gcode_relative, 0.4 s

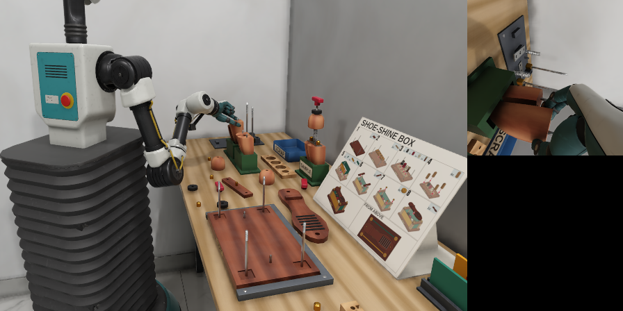R 477 -361 153, 44 -73 -53, 87 50 3, 33, tips 14 23 124, 24 68 125, 6 74 125, -10 43 56, -22 42 50. Base. Camera -941 -883 536, 88 33 -33, 35 -94 -1

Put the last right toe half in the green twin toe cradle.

G91 G1 X-0.4 Y-0.8 Z-8.8 A10.5 B-14.6 C-1.7 S24.6
M100 (thumb) 1.3 -8.2 2.3
M100 (index) -0.2 3.1 1.2
M100 (middle) 0.8 5.0 1.7
